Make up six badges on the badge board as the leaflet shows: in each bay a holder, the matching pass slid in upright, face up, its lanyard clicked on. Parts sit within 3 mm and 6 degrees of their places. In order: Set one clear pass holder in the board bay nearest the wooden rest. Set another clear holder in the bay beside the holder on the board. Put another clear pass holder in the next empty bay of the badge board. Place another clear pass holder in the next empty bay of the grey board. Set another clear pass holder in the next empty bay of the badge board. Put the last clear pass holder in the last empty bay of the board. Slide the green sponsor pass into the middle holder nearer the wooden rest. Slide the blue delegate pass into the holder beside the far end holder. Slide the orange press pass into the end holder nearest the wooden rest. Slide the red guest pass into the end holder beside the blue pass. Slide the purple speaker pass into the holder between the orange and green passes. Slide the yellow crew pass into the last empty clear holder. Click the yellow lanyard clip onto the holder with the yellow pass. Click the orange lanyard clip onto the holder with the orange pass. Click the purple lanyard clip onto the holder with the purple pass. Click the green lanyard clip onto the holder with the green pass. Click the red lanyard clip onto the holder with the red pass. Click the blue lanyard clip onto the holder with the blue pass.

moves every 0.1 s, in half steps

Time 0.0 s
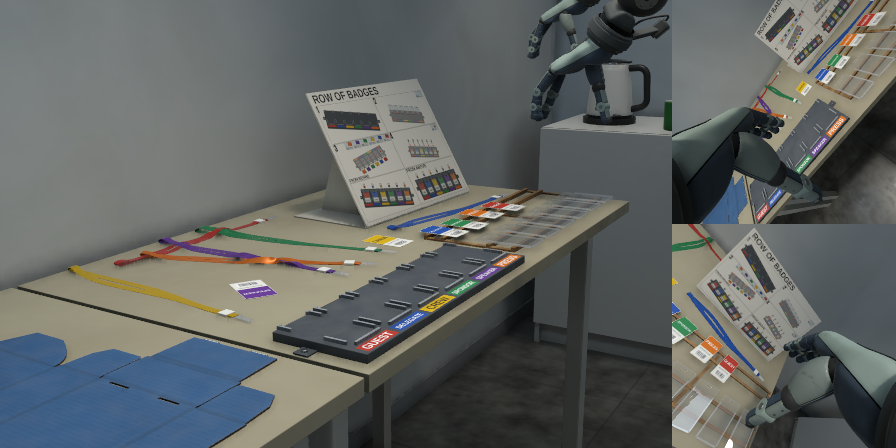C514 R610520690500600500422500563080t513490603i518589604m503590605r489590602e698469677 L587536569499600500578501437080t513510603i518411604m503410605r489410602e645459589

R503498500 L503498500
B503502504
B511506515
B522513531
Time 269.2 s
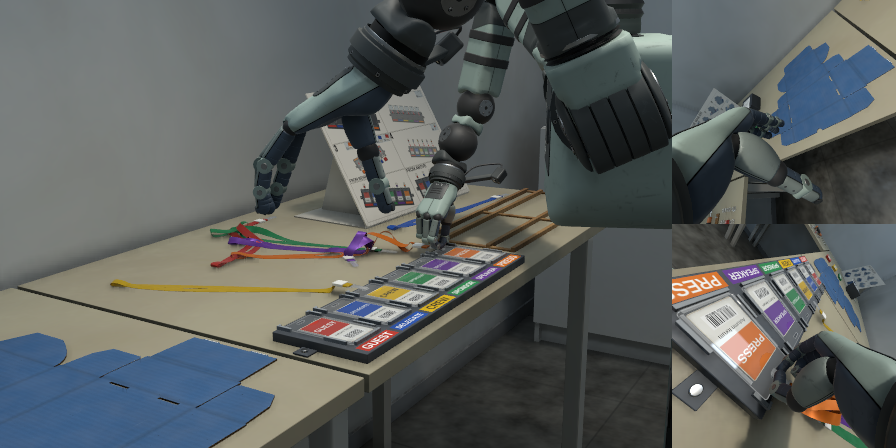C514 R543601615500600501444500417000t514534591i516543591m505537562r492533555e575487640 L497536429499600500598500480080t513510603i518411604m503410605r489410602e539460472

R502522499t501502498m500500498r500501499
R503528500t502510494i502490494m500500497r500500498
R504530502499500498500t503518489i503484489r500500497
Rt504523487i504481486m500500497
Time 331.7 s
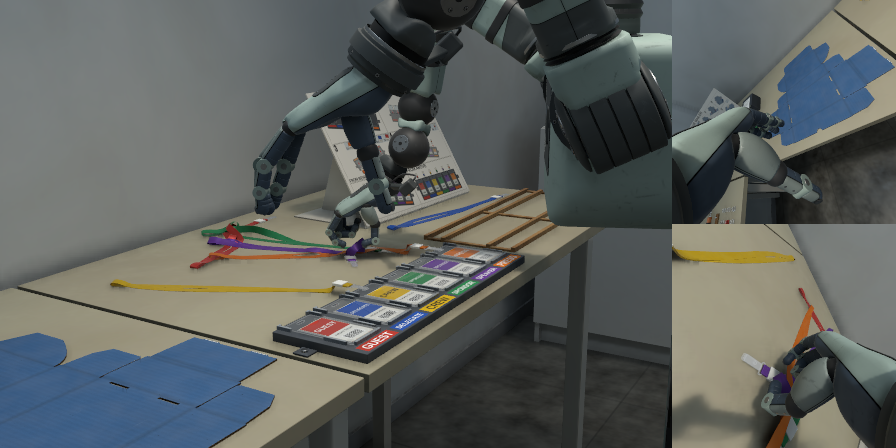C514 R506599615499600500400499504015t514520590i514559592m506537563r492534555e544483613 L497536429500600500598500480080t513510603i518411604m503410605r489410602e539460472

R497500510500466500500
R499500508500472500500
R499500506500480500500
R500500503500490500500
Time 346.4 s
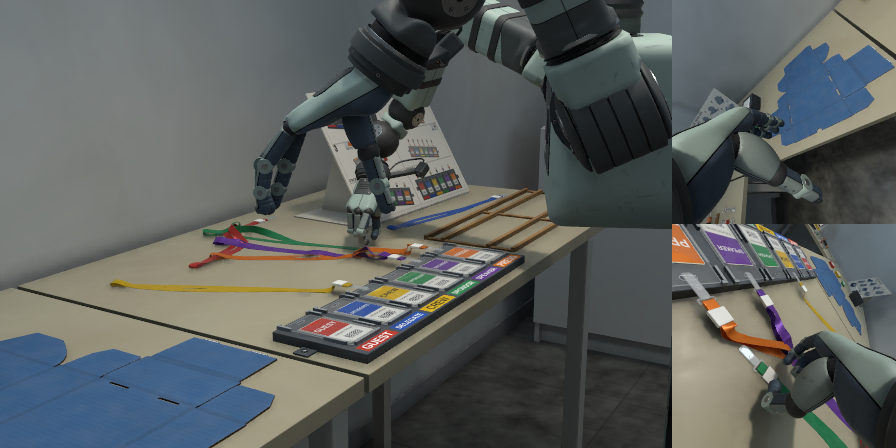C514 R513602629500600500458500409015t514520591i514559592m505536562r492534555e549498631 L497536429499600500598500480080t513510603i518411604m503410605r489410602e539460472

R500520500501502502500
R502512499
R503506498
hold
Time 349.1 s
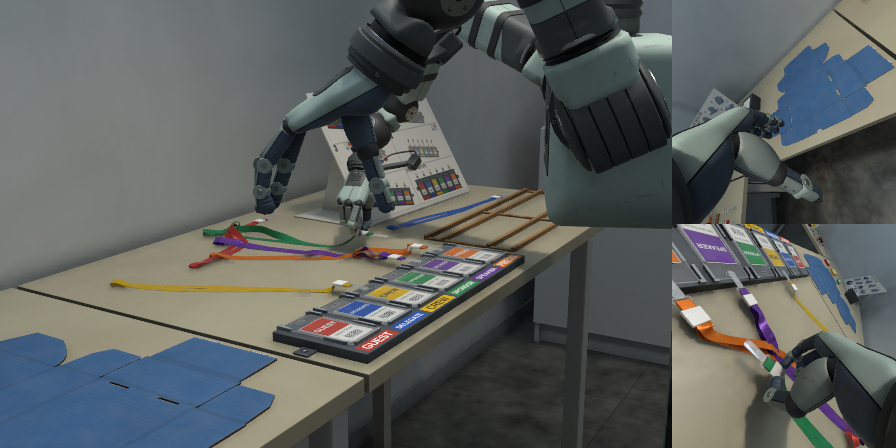C514 R508595627500600500456500410007t515524591i515552592m506538553r492535547e549495630 L497536429499600500598500480080t513510603i518411604m503410605r489410602e539460472

R467454422500512500500
R460480405499516498500r500501499
R464500397499516498500
R479508394500514500500
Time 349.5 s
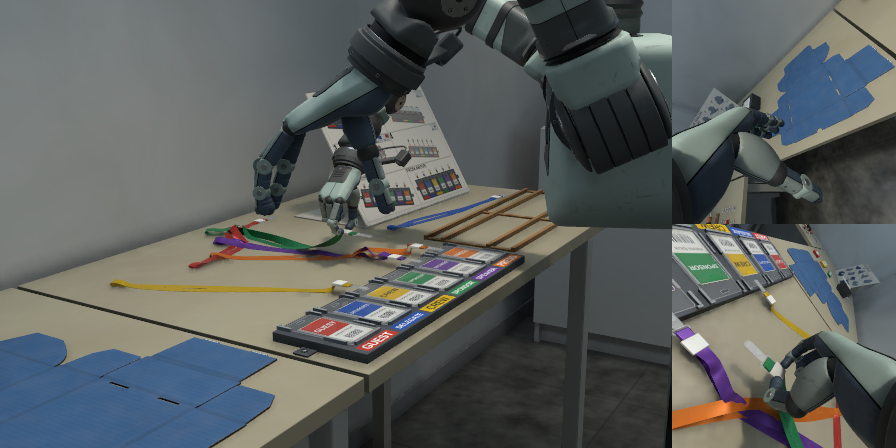C514 R501592607501600500447500415007t515524591i515552592m506538553r492536547e545487619 L497536429500600500598500480080t513510603i518411604m503410605r489410602e539460472

R505514396500510500500
R535520402
R548526420
R546528444
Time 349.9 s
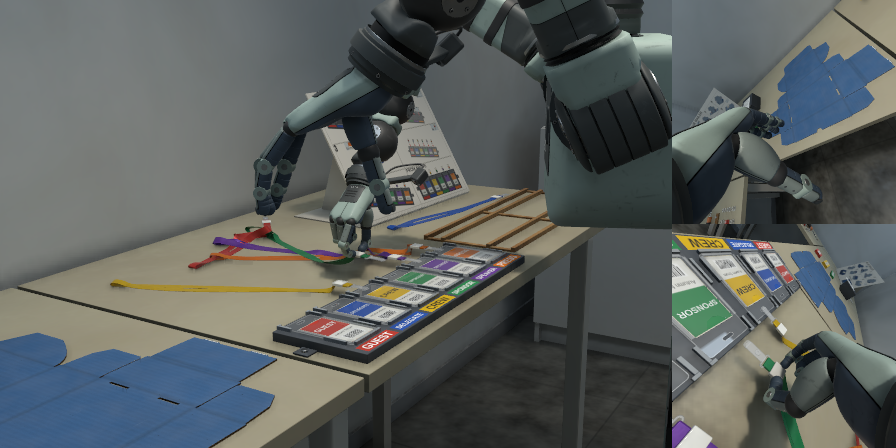C514 R507596588501600500444500417007t515525591i515552592m506538553r492536546e541485610 L497536429499600500598500480080t513510603i518411604m503410605r489410602e539460472

R532524469
R516512488
hold
hold
hold
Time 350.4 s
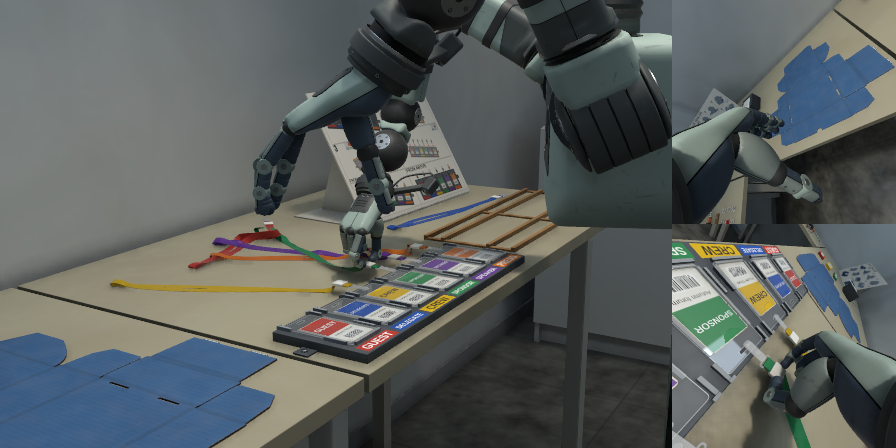C514 R510599586501600500444500417007t515524591i515552592m506538553r492536546e539486609 L497536429500600500598500480080t513510603i518411604m503410605r489410602e539460472

hold
hold
R500500503
hold
hold
R503498500
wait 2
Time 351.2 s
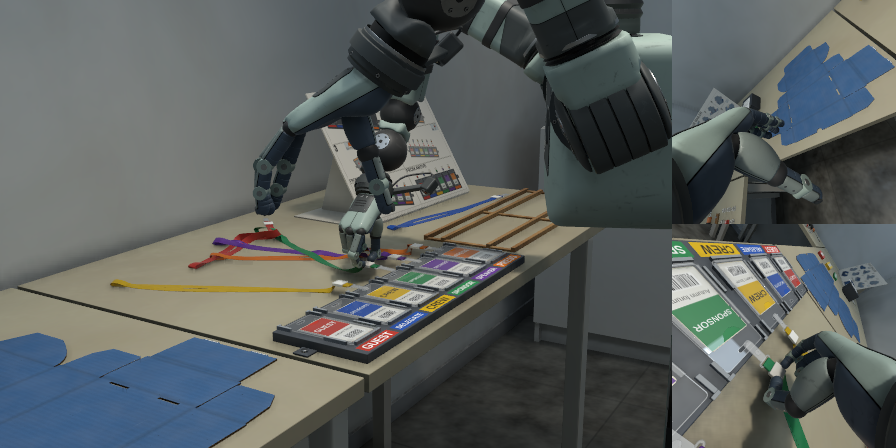C514 R510599586501600500444500417007t515524591i515552592m506538553r492536546e539486610 L497536429500600500598500480080t513510603i518411604m503410605r489410602e539460472

R506502501501502502500
R507504502500504503500
R504508502t499506498i501493496
R503510500
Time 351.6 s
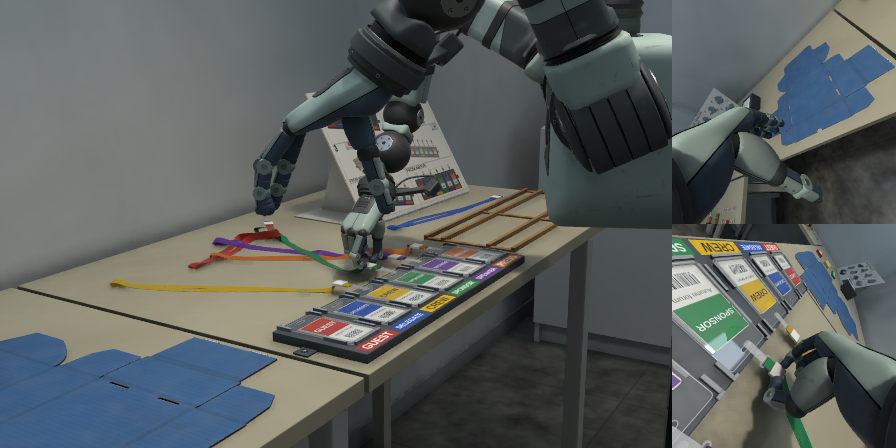C514 R510600586500600499443499418007t515524591i515552592m506538553r492536546e539487611 L497536429500600500598500480080t513510603i518411604m503410605r489410602e539460472

R503508500
hold
hold
hold
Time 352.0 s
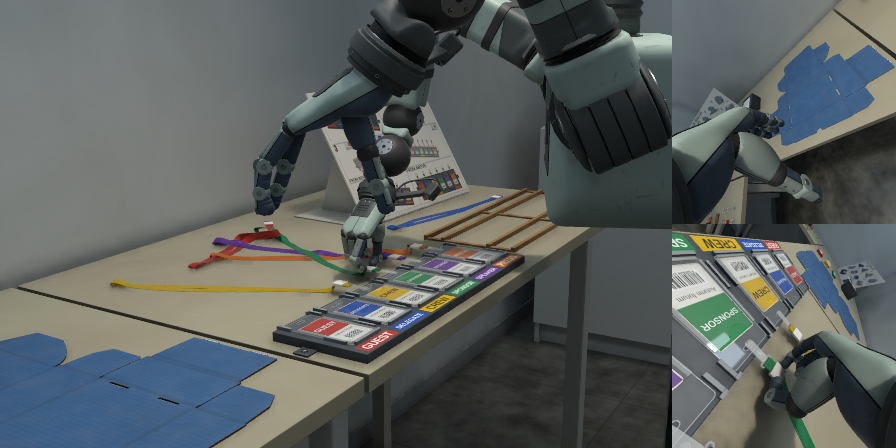C514 R510601586500600499443499418008t514524591i515552592m506538553r492536546e538488611 L497536429500600500598500480080t513510603i518411604m503410605r489410602e539460472

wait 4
Rt500503499i501496498
Rt501500500i500499500
Rt500499500i500501500
hold
Rt500498500i500502500
Rt500498500
Rt499495500i499505500
Ri499506500m500499504r500499504
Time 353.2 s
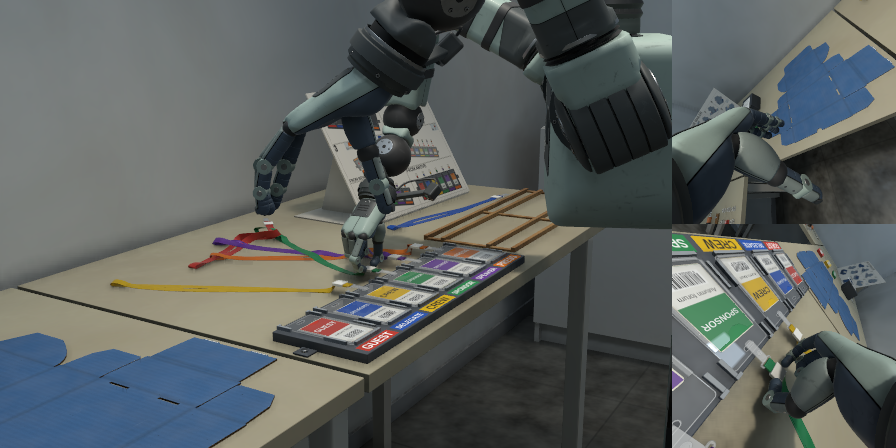C514 R510601586500600499443499418012t514521591i515555592m506538553r492536546e539488611 L497536429500600500598500480080t513510603i518411604m503410605r489410602e539460472

Rt500498500m500498506
Rm500499507r500499504
R503496500m500500505r500499505
R504494502m500501504
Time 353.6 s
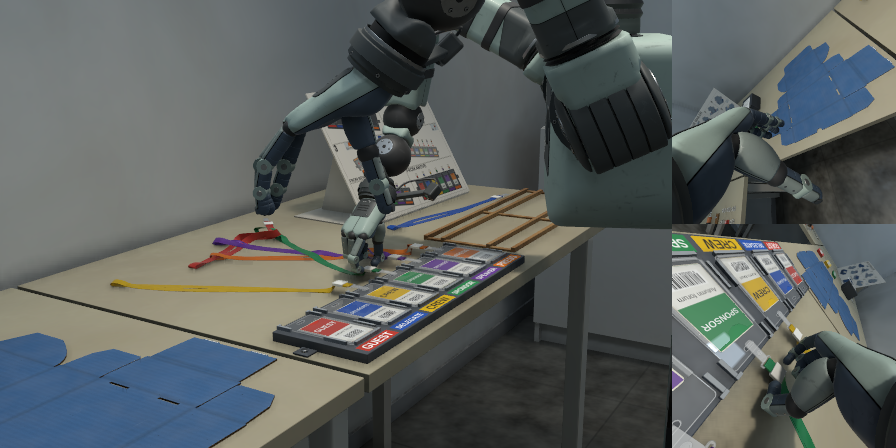C514 R510601586500600499443499418016t514519591i514560592m506536560r492535551e539488611 L497536429500600500598500480080t513510603i518411604m503410605r489410602e539460472

R504486502r500499504
R503480500
R503480500
hold
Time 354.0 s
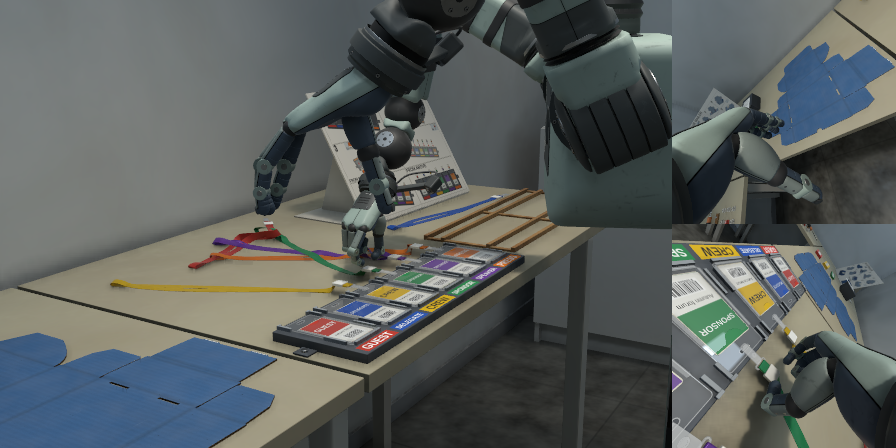C514 R511597586500600499443499418016t514519591i514560592m506537562r492534555e540485610 L497536429500600500598500480080t513510603i518411604m503410605r489410602e539460472

hold
hold
hold
hold
R509498496t500504500i500496500
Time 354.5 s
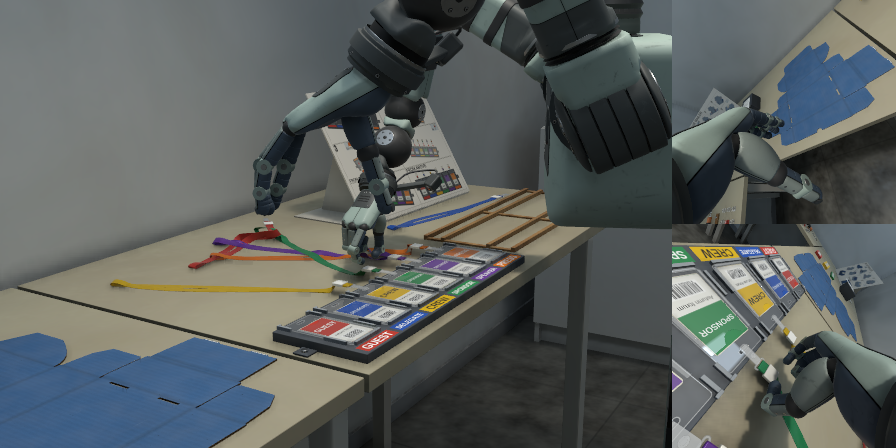C514 R511597586500600499443499418016t514519591i514560592m506537562r492534555e541485610 L497536429500600500598500480080t513510603i518411604m503410605r489410602e539460472

R516500491t501505500i501494500
R517500490
R517500490i501494500
R517500490i501494500
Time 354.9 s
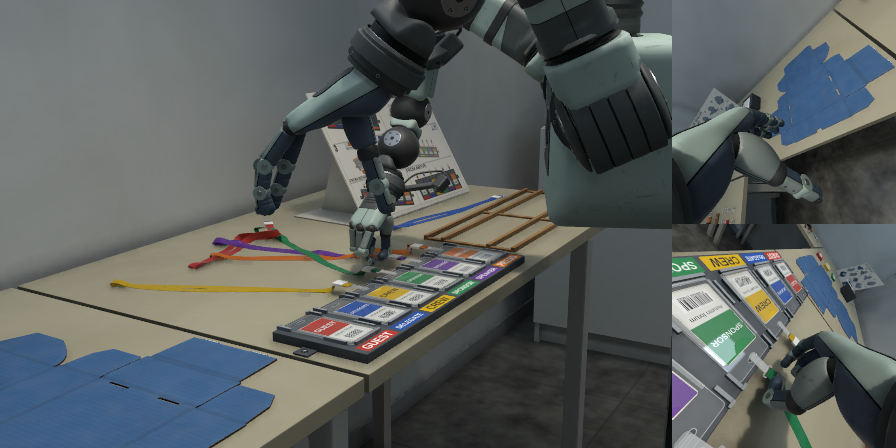C514 R514597584500600499443499418008t515524591i515553592m506537562r492534555e541484610 L497536429500600500598500480080t513510603i518411604m503410605r489410602e539460472

R517500490502498499500t500502500i501494500
R517500490t500502500i501494500
R517500490t499503500i500494500
R517500490t499503500i500494499
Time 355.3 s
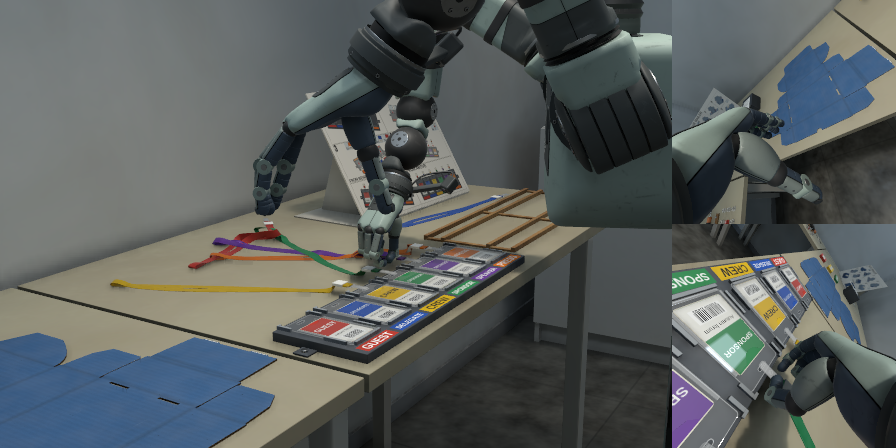C514 R517598582500600500444500417002t515527591i516545592m506537562r492534555e541484609 L497536429500600500598500480080t513510603i518411604m503410605r489410602e539460472

R517500490t499504500
R516502491t500504499
R512506493t500505500
R509510496t500505500
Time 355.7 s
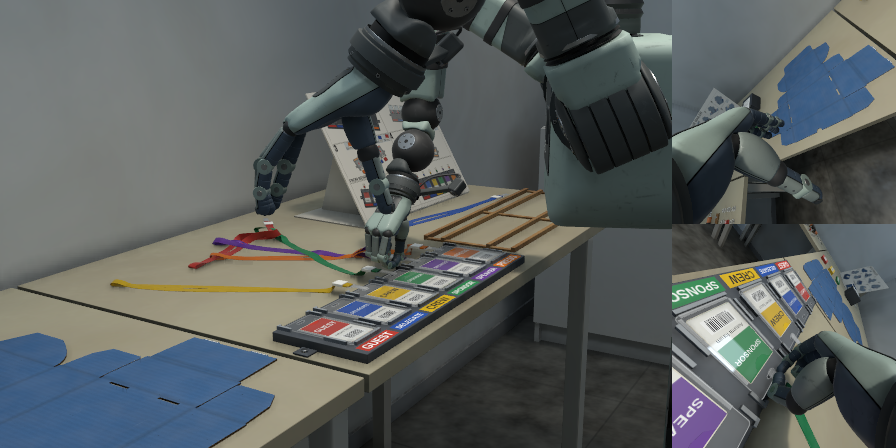C514 R520599580500600500444500417000t514531591i516542592m506537562r492534555e540484609 L497536429500600500598500480080t513510603i518411604m503410605r489410602e539460472

R504514499t500505500
R503520500t500505500
R503522500t501502498i501497498m500500499r500500499
R503526500t501506497i501494497m500500498r500500498
